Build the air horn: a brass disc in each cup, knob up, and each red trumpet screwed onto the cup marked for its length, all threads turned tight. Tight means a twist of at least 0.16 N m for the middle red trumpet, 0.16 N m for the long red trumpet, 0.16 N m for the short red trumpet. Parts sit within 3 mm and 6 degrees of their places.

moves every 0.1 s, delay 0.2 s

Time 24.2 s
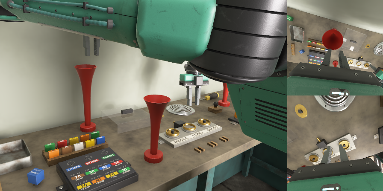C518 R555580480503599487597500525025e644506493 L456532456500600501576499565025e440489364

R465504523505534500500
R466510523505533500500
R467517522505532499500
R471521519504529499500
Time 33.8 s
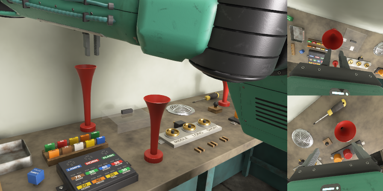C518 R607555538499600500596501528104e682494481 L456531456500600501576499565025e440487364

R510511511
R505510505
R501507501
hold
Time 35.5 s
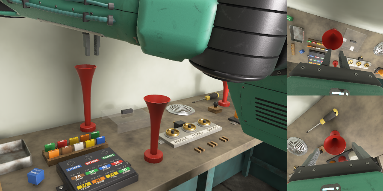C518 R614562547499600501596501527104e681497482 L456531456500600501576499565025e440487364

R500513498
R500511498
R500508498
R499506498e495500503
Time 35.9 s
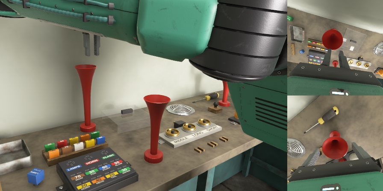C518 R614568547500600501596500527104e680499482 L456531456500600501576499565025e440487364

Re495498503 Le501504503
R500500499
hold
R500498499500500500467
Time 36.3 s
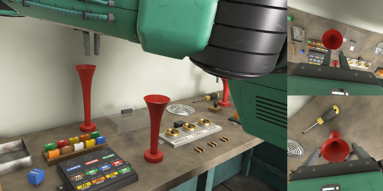C518 R614571547500600501596500527104e680499483 L456531456500600501576499565025e440488364

hold
hold
hold
hold
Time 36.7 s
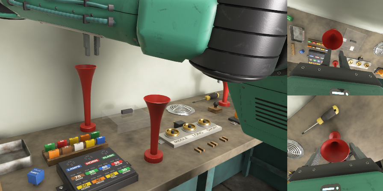C518 R614572547500600501596500527080e680499483 L456531456500600501576499565025e440488364

hold
R499491498
R498482496
R497473491500498500500
R494467486500495500500
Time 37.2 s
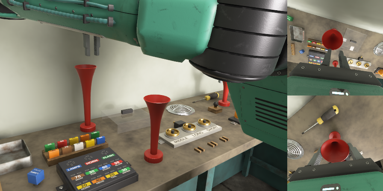C518 R614571547500600501596500527079e680498483 L456531456500600501576499565025e440488364

R490463479500492500500
R486462471500489500500
R481466464500487500500
R476473460499486500500
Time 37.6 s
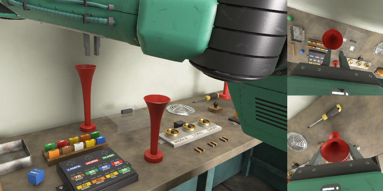C518 R612558541500600501594500533079e683495481 L456531456500600501576499565025e440488364

R472483457499484500500e496493502
R470492456500483500500e493494504
R468498455500483500500e490496506
R468500456499484500500e486496508
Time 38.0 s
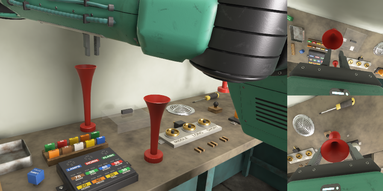C518 R603546525500600501585500553079e685492480 L456531456500600501576499565025e440488364

R468500456499483500500
R468500456500483500500
R469501456500484501500
R470503456500485501500
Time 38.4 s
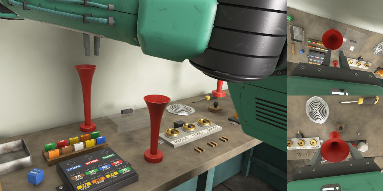C518 R590546505500600501569499573079e680490482 L456531456500600501576499565025e440488364

R472507458500486500500e473496512
R473511461500488500500e472496512
R477514467499490500500
R482517473499492500500
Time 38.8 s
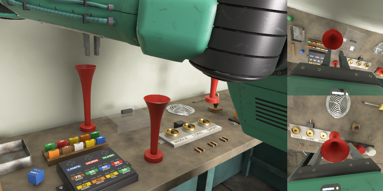C518 R578549486500600502550499587079e670489486 L456531456500600501576499565025e440488364

R487517480
R491516485500498500500
R495513491
R498510495
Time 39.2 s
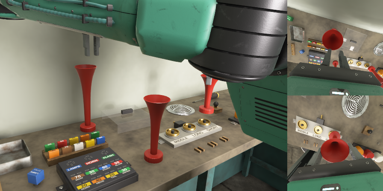C518 R570556475500600501540499592079e661491490 L456531456500600501576499565025e440488364

R500505498
hold
hold
hold
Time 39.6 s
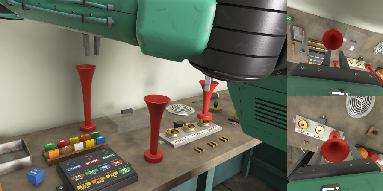C518 R568561472500600501539499592079e658493491 L456531456500600501576499565025e440488364

hold
hold
R501499500
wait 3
R501501498
R501503498
R501504498
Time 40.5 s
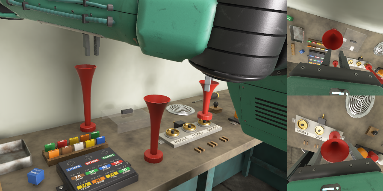C518 R568561473500600501539499592079e658493491 L456531456500600501576499565025e440488364

R501504498
R501505498
R501505499
R501504499
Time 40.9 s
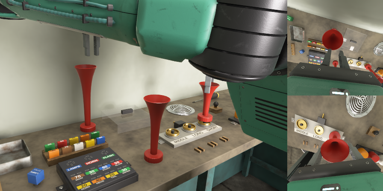C518 R569563472500600501539499592079e658494491 L456531456500600501576499565025e440488364

R500504498
R500504498501500500500
R500502498
R500501498
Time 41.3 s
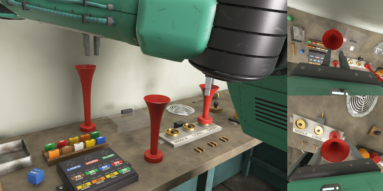C518 R569565472500600501539499592079e658495491 L456531456500600501576499565025e440488364

hold
hold
R500500498500504500500
R500500498500522500500e498499501
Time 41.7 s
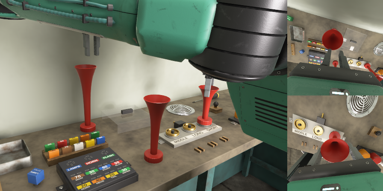C518 R569566472500600502539499592079e658495491 L456531456500600501576499565025e440488364

R500500499500541501500
R500500499501549501500
R501500499500551501500e498501500
R501500499500552501500
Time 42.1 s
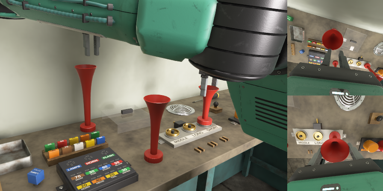C518 R569566472500600502573499569079e658495491 L456531456500600501576499565025e440488364

R501500499500551501500
R501500499500551502500
R501500499500551502500e501502500
R501500499501551502500
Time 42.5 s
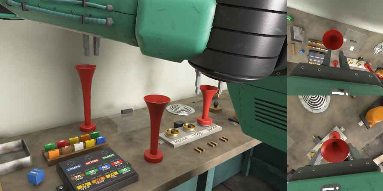C518 R569566472501600502600499498079e657496491 L456531456500600501576499565025e440488364

R501500499501551502500
R501500499501552502500e502500500
R501499499501552502500
R501499499502552502500
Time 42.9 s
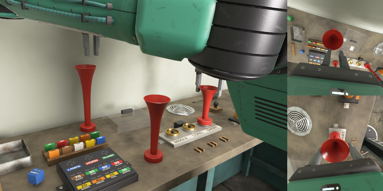C518 R568566472501600501570500429079e657497491 L456532456500600501576499565025e440488364

R501499499502551502504
R502499499502551501500e499502500
R502499499502551501500
R502499498502551501500e498499500
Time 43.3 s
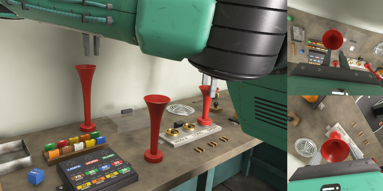C518 R568566472500600500500500400079e658497491 L456531456500600501576499565025e440488364

R502499498502551500500
R502499498501551500500
R502499498501552500500
R502499498501551500500e498499501
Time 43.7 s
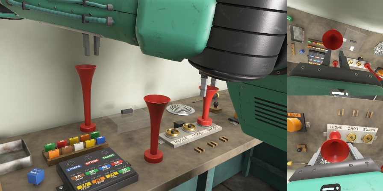C518 R568566472499600501430500429079e658497491 L456531456500600501576499565025e440488364

R502499498500550500500
R501499497500550500500
R501499497500552500500
R501499497500551501500e498502500
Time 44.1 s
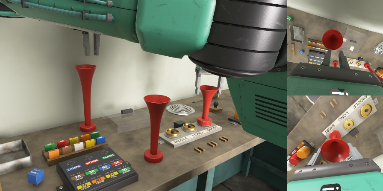C518 R568566472500600502400500498079e658498491 L456531456500600501576499565025e440487364

R501499497500549501500
R500499498500543501500
R500499498501533501514
R500499498501519501500e499500501
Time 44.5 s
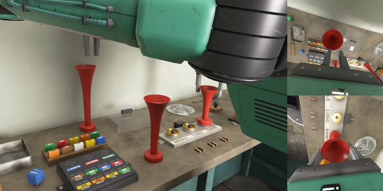C518 R569566472501600502425500567079e658499491 L456532456500600501576499565025e440489364

R500500498501508501500
hold
hold
hold
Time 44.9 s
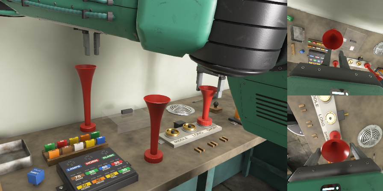C518 R569566472500600502444498583093e658499491 L456531456500600501576499565025e440487364

hold
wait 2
R501499499500478500500
R501499499500454499500
R500499499500445499500e498499501
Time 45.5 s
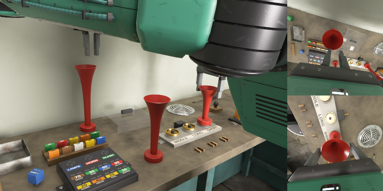C518 R569566472500600502444498583093e658499491 L456531456500600501576499565025e440487364

R500499499500446499500
R500499499500445499500e498496500
R500499498500445499500
R500499499500445499500
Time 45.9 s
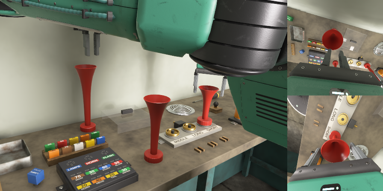C518 R569566472500600502403499523093e658499491 L456531456500600501576499565025e440487364

R501499499500445499500
R501499499500445499500e498497500 Le501501502
R500499499500445499500
R500499499500446499500
